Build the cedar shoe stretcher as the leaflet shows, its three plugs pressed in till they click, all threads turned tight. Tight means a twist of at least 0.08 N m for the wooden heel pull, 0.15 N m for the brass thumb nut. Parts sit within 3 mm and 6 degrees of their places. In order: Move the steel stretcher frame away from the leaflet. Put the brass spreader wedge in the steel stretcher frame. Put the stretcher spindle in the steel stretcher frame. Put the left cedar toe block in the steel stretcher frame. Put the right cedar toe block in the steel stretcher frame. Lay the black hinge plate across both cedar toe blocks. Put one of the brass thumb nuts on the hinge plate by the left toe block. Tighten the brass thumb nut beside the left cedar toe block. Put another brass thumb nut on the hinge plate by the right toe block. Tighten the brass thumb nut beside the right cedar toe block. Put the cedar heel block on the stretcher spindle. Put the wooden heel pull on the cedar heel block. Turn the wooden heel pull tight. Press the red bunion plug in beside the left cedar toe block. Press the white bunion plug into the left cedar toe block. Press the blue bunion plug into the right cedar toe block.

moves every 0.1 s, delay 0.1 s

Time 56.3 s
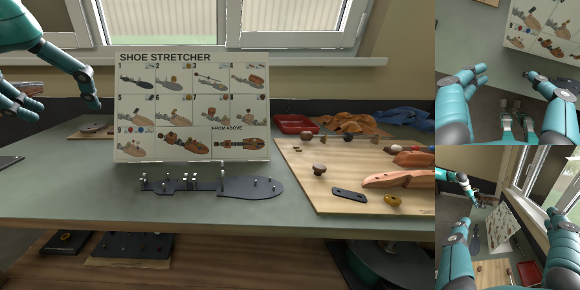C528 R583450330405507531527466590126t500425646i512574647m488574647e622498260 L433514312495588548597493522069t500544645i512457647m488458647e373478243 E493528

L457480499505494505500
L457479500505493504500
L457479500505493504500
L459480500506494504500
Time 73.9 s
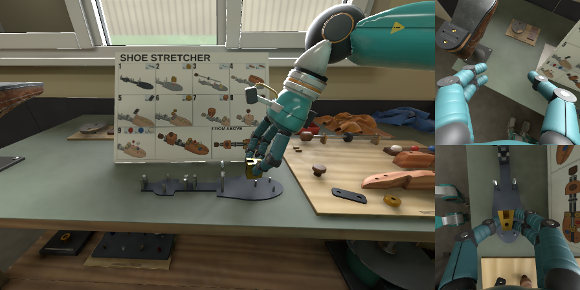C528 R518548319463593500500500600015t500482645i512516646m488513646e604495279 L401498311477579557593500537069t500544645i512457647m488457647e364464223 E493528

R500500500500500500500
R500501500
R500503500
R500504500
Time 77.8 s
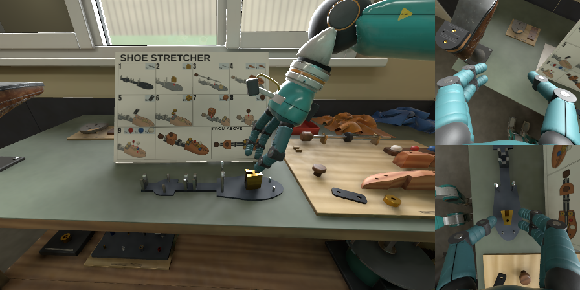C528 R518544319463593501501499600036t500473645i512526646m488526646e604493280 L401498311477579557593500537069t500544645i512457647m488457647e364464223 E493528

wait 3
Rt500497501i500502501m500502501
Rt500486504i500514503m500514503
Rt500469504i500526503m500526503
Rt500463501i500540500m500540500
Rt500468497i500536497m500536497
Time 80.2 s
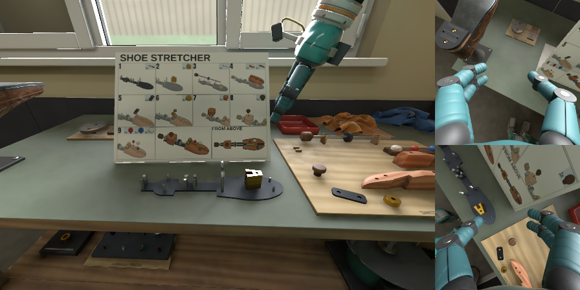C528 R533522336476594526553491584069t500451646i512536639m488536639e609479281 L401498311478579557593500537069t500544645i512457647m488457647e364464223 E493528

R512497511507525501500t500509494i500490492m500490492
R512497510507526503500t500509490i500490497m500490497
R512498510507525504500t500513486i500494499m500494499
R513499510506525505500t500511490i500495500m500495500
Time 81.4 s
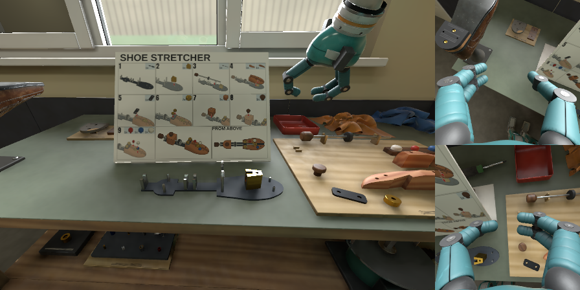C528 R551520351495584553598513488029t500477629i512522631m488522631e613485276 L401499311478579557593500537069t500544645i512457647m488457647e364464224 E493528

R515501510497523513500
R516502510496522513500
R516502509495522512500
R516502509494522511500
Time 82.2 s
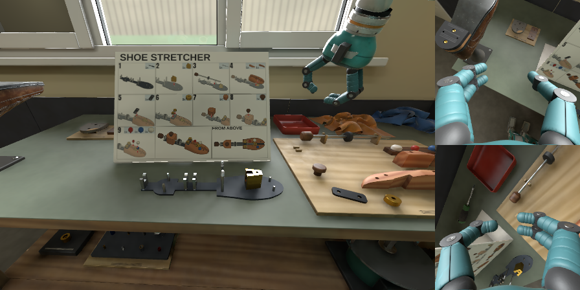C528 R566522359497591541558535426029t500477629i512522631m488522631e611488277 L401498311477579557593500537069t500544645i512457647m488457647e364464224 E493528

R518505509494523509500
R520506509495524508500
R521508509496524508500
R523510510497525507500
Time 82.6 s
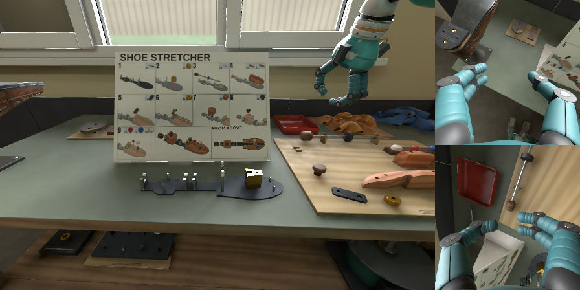C528 R574525363498594535523534409029t500477629i512522631m488522631e609489278 L401498311477579557593500537069t500544645i512457647m488457647e364464223 E493528

R526514510499524506500
R532523511500516504500
R537532511500507501500
R531535509
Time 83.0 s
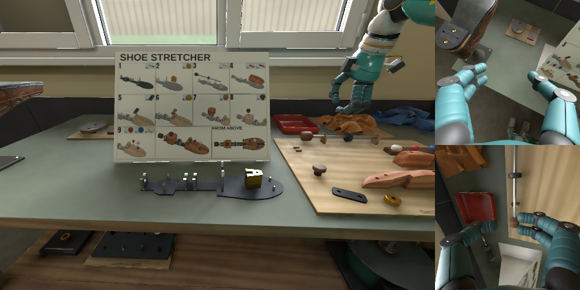C528 R588534368501594533498533406029t500477629i512522631m488522631e609491277 L401498311478579557593500537069t500544645i512457647m488457647e364464223 E493528

R519532505501500500500
R509526502
R503517500
R501509500
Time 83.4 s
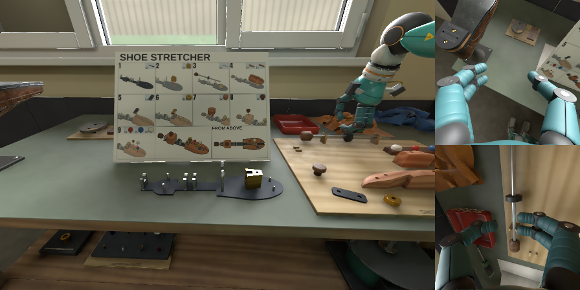C528 R593545369500594534498534406029t500477629i512522631m488522631e608495276 L401498311477579557593500537069t500544645i512457647m488457647e364464223 E493528

hold
hold
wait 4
R499503500
R498506501
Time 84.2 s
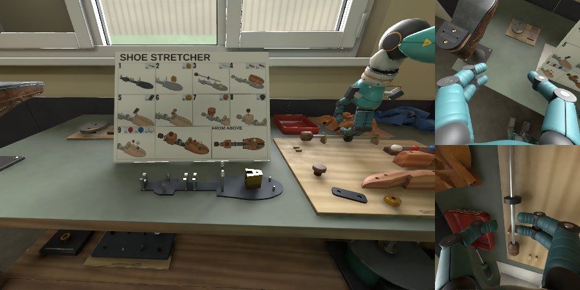C528 R594546369501594534498534406029t500477629i512522631m488522631e608495276 L401498311477579557593500537069t500544645i512457647m488457647e364464223 E493528

R498510501
R498512501
R498514500
R499514500
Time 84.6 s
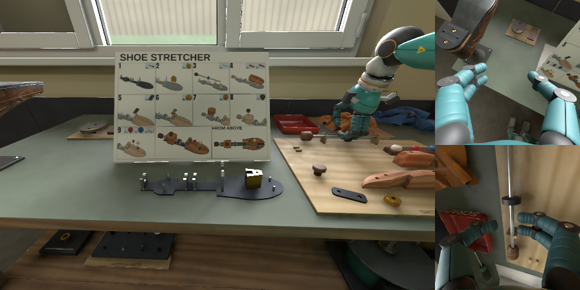C528 R593550369501594534498534406029t500477629i512522631m488522631e607497276 L401498311477579557593500537069t500544645i512457647m488457647e364464224 E493528

R500511500
R500508500
R500506500
R500505500
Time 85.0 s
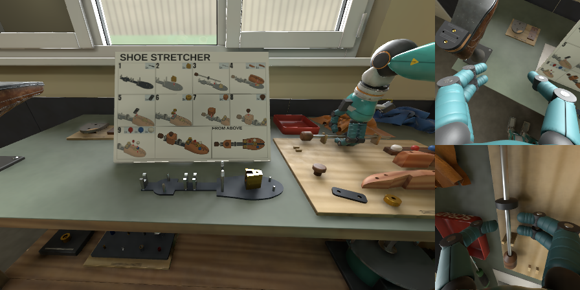C528 R593555369501594534498534406029t500477629i512522631m488522631e606499276 L401498311477579557593500537069t500544645i512457647m488457647e364464223 E493528

hold
hold
Rt500503500i500496500m500496500
Ri500495500m500495500
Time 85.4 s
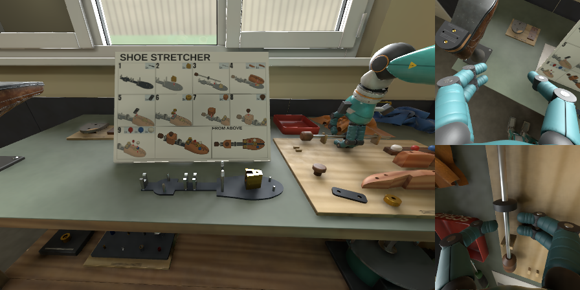C528 R593556369501594534498534406027t500477629i512522631m488522631e606499276 L401498311477579557593500537069t500544645i512457647m488457647e364464224 E493528

Rt500504500i500495500m500495500
Rt500503500i500495500m500495500
Rt500503500i500495500m500495500
Rt500503500i500495500m500495500
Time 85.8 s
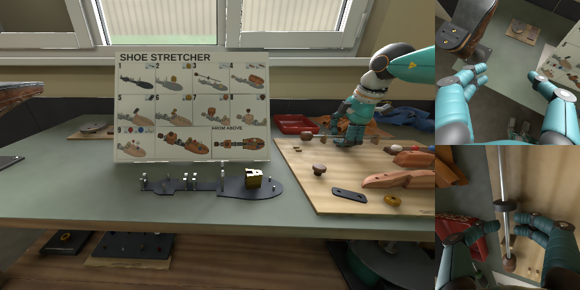C528 R593556369501594534498534406017t500481630i512515631m488516631e606499276 L401498311477579557593500537069t500544645i512457647m488457647e364464224 E493528

Rt500504500i500495500m500495500
Rt500504500i500495500m500495500
Rt500504500i500495500m500495500
Rt500504500i500495500m500495500
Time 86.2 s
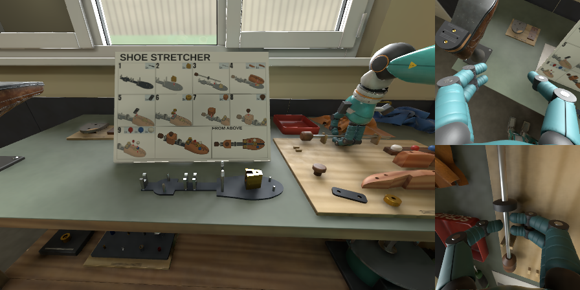C528 R593556369501594534498534406007t500486630i512510631m488510631e606499276 L401498311477579557593500537069t500544645i512457647m488457647e364464224 E493528

Rt500504500i500495500m500495500
Rt500502498i500498498m500498498
Rt500506495i500495496m500495496
Rt500511492i500491494m500491494
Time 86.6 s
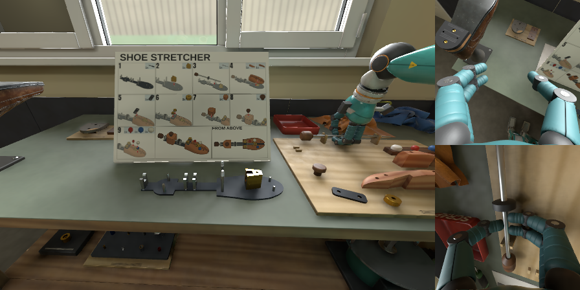C528 R593556369501594534498534406004t500487629i512508631m488508631e606499276 L401498311477579557593500537069t500544645i512457647m488457647e364464224 E493528

Rt500511492i500491494m500491494
Rt500512493i500490494m500490494
Ri500490495
Rt500511494
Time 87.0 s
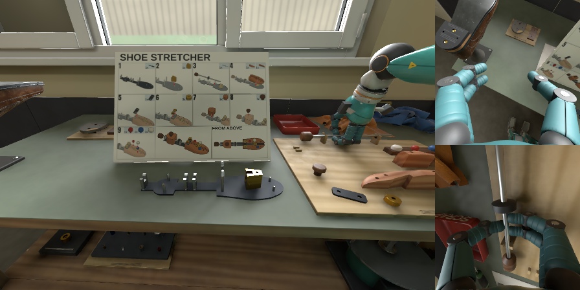C528 R593556369501594534498534406002t500488628i512507630m488508630e606499276 L401498311477579557593500537069t500544645i512457647m488457647e364464223 E493528

hold
R500497500
R500494500
R500491500e501500499
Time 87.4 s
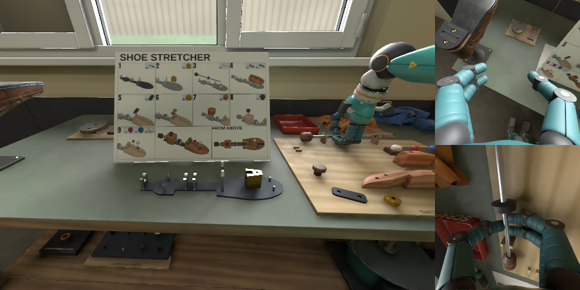C528 R593555369501594534498534406002t500488628i512507630m488508630e606499276 L401498311477579557593500537069t500544645i512457647m488457647e364464223 E493528

R500490500
R500488499
R500484500
R500484500
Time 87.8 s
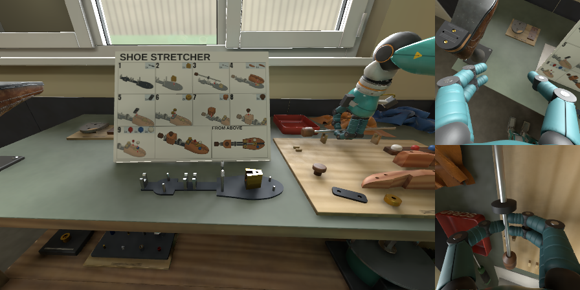C528 R593550369501594534498534406002t500488628i512507630m488508630e607497276 L401498311477579557593500537069t500544645i512457647m488457647e364463223 E493528

R500486500
R500492500
R500497500
hold
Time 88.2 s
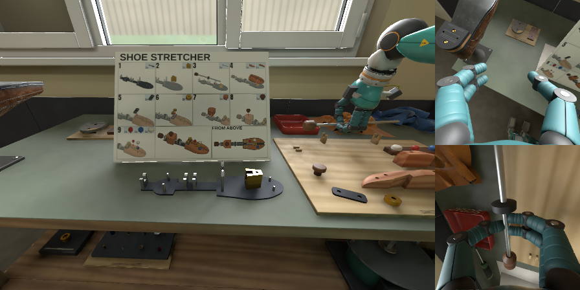C528 R593546369501594534498534406002t500488628i512507630m488508630e608496276 L401498311477579557593500537069t500544645i512457647m488457647e364464224 E493528

hold
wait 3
R499485500
R496469500
R489454501
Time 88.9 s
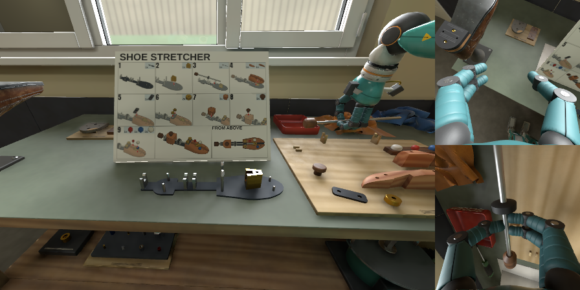C528 R592540369501594534498534406002t500488628i512507630m488508630e609493277 L401498311477579557593500537069t500544645i512457647m488457647e364463223 E493528

R480447500
R470445500
R462450499
R455457497e479487518
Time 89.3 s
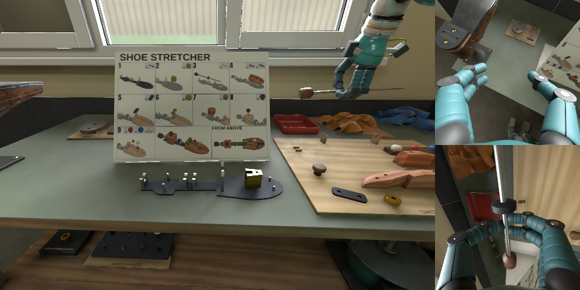C528 R580517369501594534498534406002t500488628i512507630m488508630e605484282 L401498311477579557593500537069t500544645i512457647m488457647e364464224 E493528

R451463496
R447470493499500500500
R444475490498500500500
R442479488496499501500e470484517
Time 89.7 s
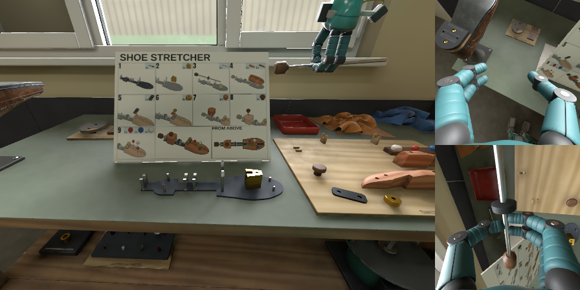C528 R560505366501594534497534406002t500488628i512507630m488508630e597481288 L401498311477579557593500537069t500544645i512457647m488457647e364464224 E493528

R441483486493499502500e472473516
R442488483491499502500e473467514
R443493481489499503500e471471512
R443497478488499503500t500511494i500490494m500489493e468477509
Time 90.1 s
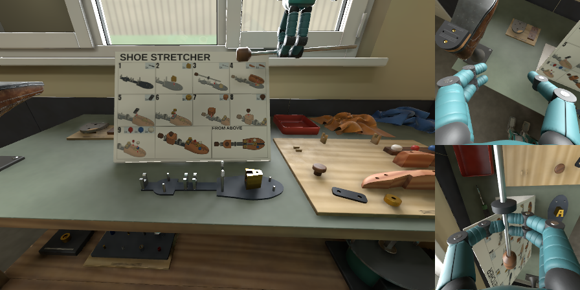C528 R531498358498598521498521402002t500488628i512507630m488508630e581467296 L401498311477579557593500537069t500544645i512457647m488457647e364464224 E493528

R445502475488499503500e467484507
R447505473490499503500e469492505
R448511470490499503500e470502504
R451517468492499502500
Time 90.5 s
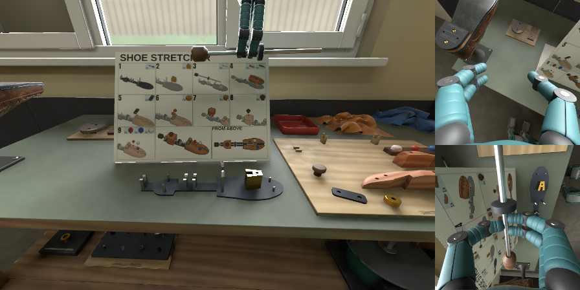C528 R507501346494600505499505400002t500488629i512507630m488507630e567464298 L401498311477579557593500537069t500544645i512457647m488457647e364464223 E493528

R453521467495499502500
R457527466
R462533467
R467540469
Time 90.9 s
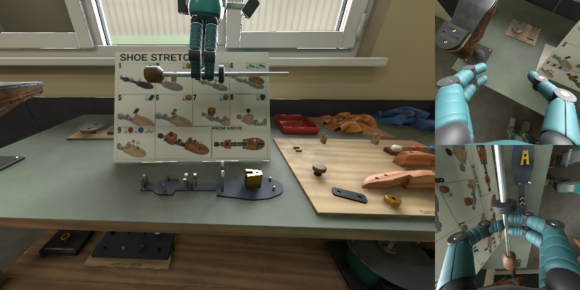C528 R488513331493600500499500400002t500488629i512507630m488507630e558471299 L401498311477579557593500537069t500544645i512457647m488457647e364464223 E493528

R471546471
R477551476
R484553482500501500500
R490548488
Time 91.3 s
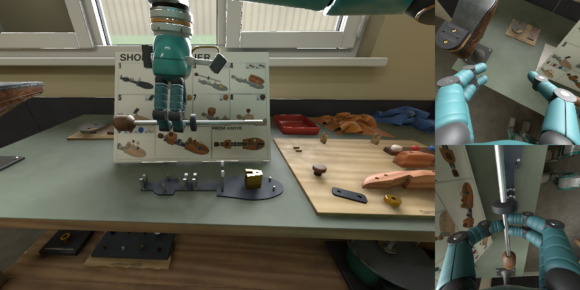C528 R478535320493600500499500400002t500488629i512507630m488507630e552484296 L401498311477579557593500537069t500544645i512457647m488457647e364464223 E493528

R495539494
R498527498
R500518499
R499508500
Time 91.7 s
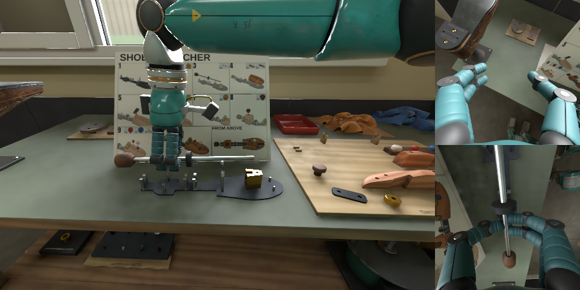C528 R476548318493600500499500400002t500488629i512507630m488507630e551490295 L401498311477579557593500537069t500544645i512457647m488457647e364464223 E493528

hold
hold
hold
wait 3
R500503500500499502500
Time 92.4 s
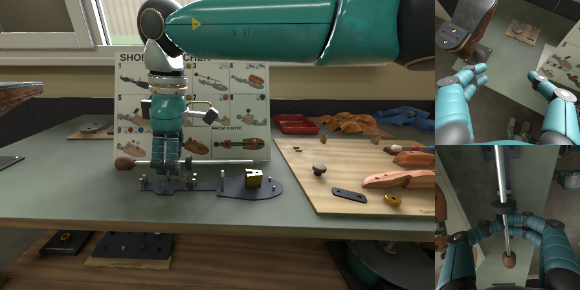C528 R476549318493600500499500400002t500488629i512507630m488507630e551491294 L401498311477579557593500537069t500544645i512457647m488457647e364464223 E493528

R500505500
R500504500500499502500 L500500500
R500501500
R501501500
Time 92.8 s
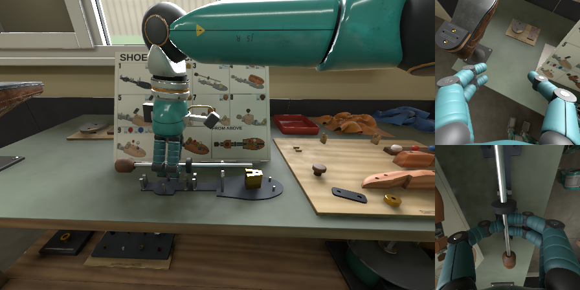C528 R476551318490600500500500400002t500488629i512507630m488507630e552492294 L401498311478579557593500537069t500544645i512457647m488457647e364464223 E493528

R500502500
R500504500
R500506500
R500507500
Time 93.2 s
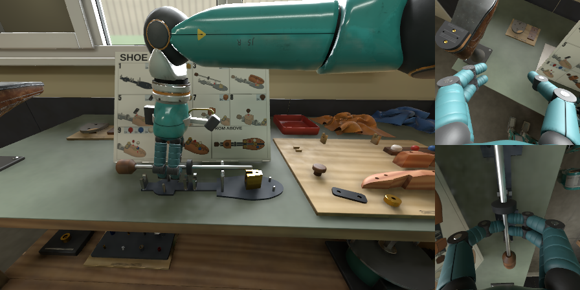C528 R476553318490600500500500400002t500488629i512507630m488507630e552493294 L401498311477579557593500537069t500544645i512457647m488457647e364464223 E493528

R500507500
R500508500
R500508500
R500508500
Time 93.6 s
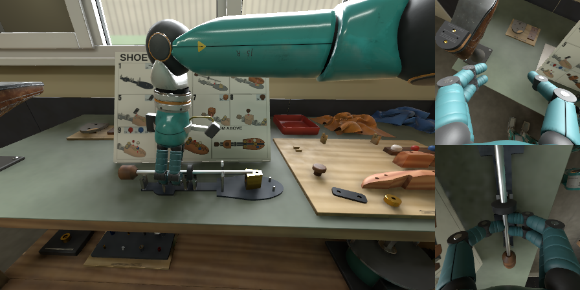C528 R476556318490600500500500400002t500488629i512507630m488507630e552494293 L401498311477579557593500537069t500544645i512457647m488457647e364464223 E493528

R500507500
R500506500
R500504500
R500502500
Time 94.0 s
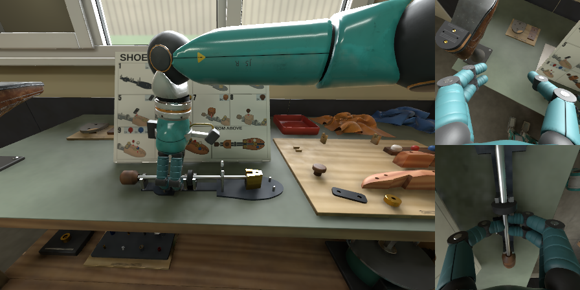C528 R476559318490600500501500400002t500488629i512507630m488507630e552496293 L401498311477579557593500537069t500544645i512457647m488457647e364464223 E493528

hold
hold
hold
hold
hold
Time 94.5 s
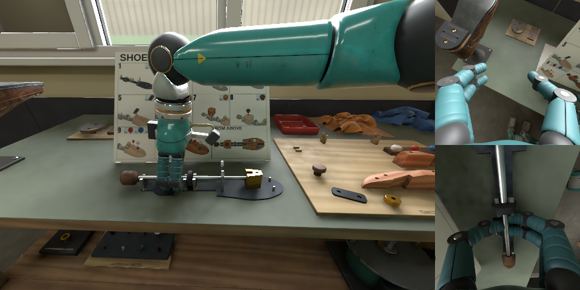C528 R476559318490599500501500400002t500488629i512507630m488507630e552496293 L401498311477579557593500537069t500544645i512457647m488457647e364464223 E493528

Rt500506498i500495498m500494497
R500501500t500501500i500499500m500499500
Rt500499500i500501500m500501500
Rt500497500i500503500m500503500
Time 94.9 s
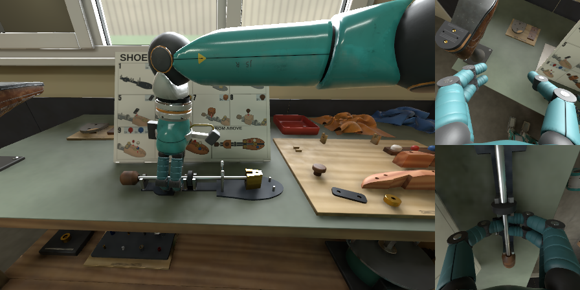C528 R476559318490599500501500400004t500487630i512508631m488508630e552496293 L401498311477579557593500537069t500544645i512457647m488457647e364464224 E493528

Rt500496499i500504499m500504500
Rt500493499i500510499m500510500
Rt500495500i500510500m500511501
Rt500498500i500509500m500512501
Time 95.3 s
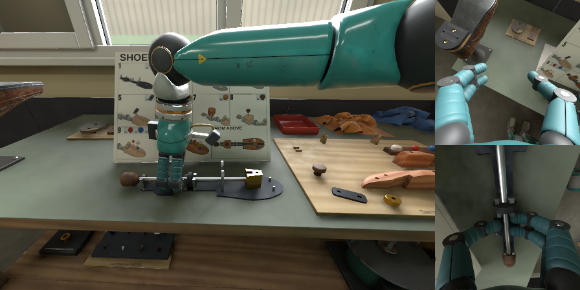C528 R476559319490599500501500400014t500481629i512514630m488512629e552496293 L401498311477579557593500537069t500544645i512457647m488457647e364464223 E493528

Ri500503501m500510502
R499501499t500501500
Ri500499501
Ri500499500m500497500
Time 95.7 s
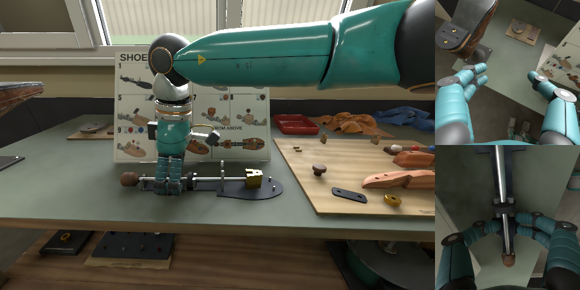C528 R476559318490599500501500400023t500481629i512519631m488523631e552496293 L401498311477579557593500537069t500544645i512457647m488457647e364464223 E493528

R500498500m500495500
R500494500
R500487501
R500479501
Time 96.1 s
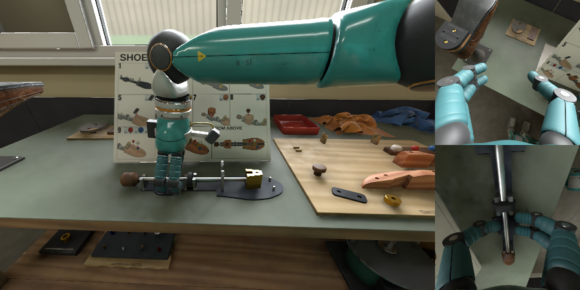C528 R476556318490599500500500400020t500481629i512519631m488519631e552495293 L401498311477579557593500537069t500544645i512457647m488457647e364464223 E493528

R500474500
R500474500
R500480500
R500490500
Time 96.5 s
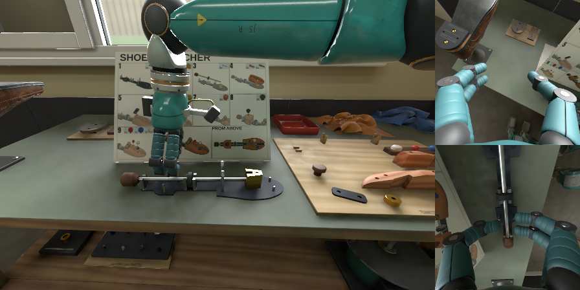C528 R476546318490599500500500400020t500481629i512519631m488518631e553489295 L401498311477579557593500537069t500544645i512457647m488457647e364464223 E493528

hold
hold
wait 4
R500490500
R500482500
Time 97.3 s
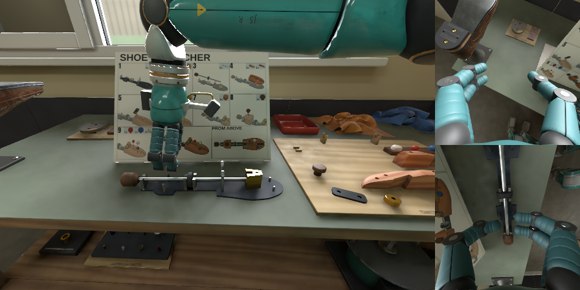C528 R476545318490599500500500400020t500481629i512519631m488518631e553489295 L401498311477579557593500537069t500544645i512457647m488457647e364464223 E493528

R500486501
hold
hold
hold
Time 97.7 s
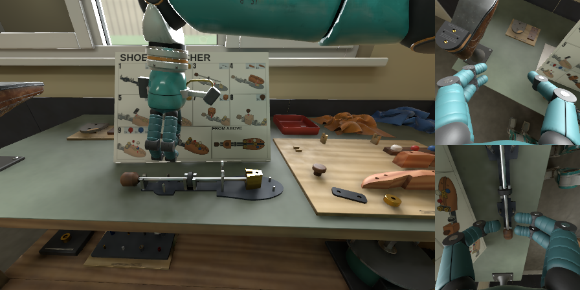C528 R476540318490599500500500400020t500481629i512519631m488518631e553487296 L401498312477579557593500537069t500544645i512457647m488457647e364464223 E493528

hold
B500497501
B499491504
B499484507
B498477510
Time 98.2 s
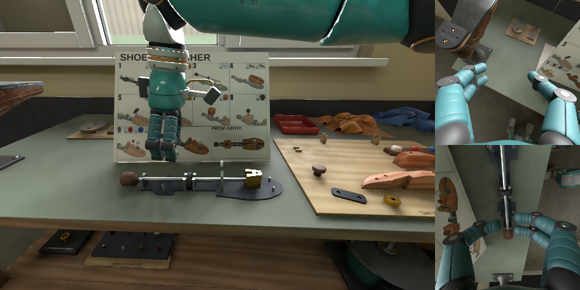C528 R477540318490600500501500400020t500481629i512519631m488518631e555487296 L402498311477579557593500537069t500544645i512457647m488457647e367464222 E493528

B498472512
B498469513
B498468514
B497466514
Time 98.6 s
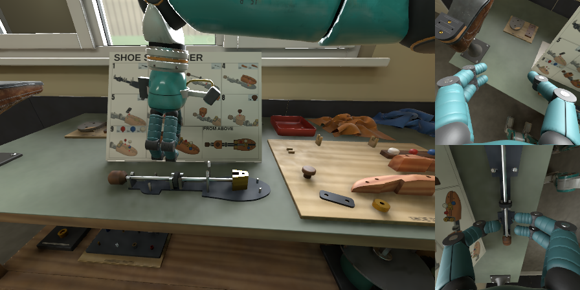C528 R480542323490599500501500400020t500481629i512519631m488518631e559489302 L405500316477579557593500537069t500544645i512457647m488457647e371465227 E493528

B497466514
B498469514
B498472513
B498476510
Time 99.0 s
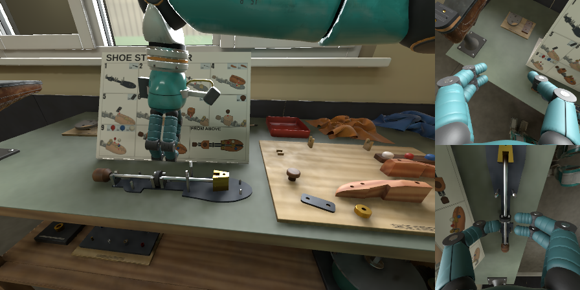C527 R479540321490599500501500400020t500481629i512519631m488518631e557486299 L404498314477579557593500537069t500544645i512457647m488457647e369463225 E493528

B499481508
B499488506
B499494503
hold
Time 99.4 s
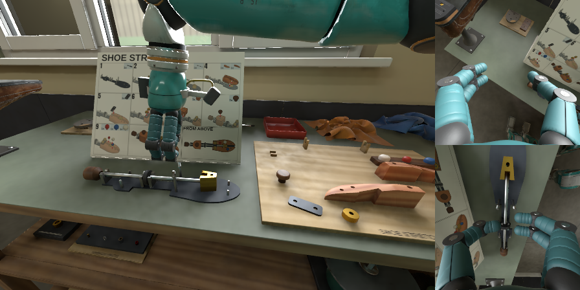C527 R476539326490599500500500400020t500481629i512519631m488518631e553486302 L402497319478579557593500536069t500544645i512457647m488457647e364462231 E493528

hold
hold
hold
hold
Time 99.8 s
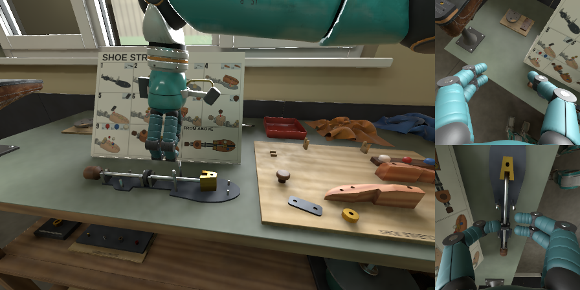C527 R476539326490599500499500400020t500481629i512519631m488518631e553485302 L401497319478579557593500536069t500544645i512457647m488457647e363462232 E493528

hold
hold
Rt500496505i500503504m500503504
Rt500483514i500517513m500517513
Rt500465518i500537517m500538517
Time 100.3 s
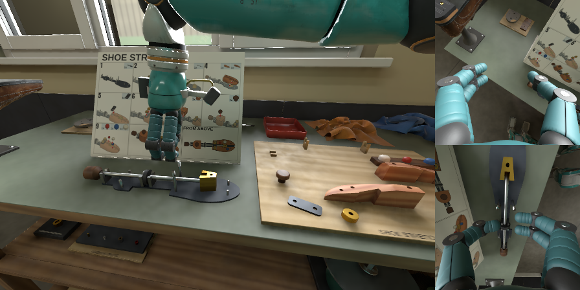C527 R476539326490599500499500400030t500476635i512523636m488523636e553485302 L401497319478579557593500536069t500544645i512457647m488457647e363462232 E493528

Rt500455512i500548511m500548511
Rt500464504i500535504m500535504
Rt500476498i500518499m500518499
Ri500509498m500509498
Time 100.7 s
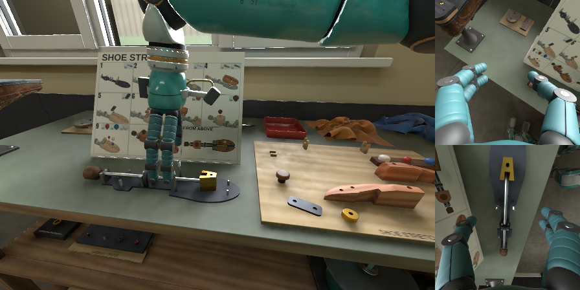C527 R476539326490599500499500400122t500430647i512569648m488569648e553485302 L401497319478579557593500536069t500544645i512457647m488457647e363462232 E493528

Ri500505499
Rt500500499i500500499m500500499
R505495503500498500500t500510500i500489500m500490500
R513487507501495500500t500512500i500488500m500488500
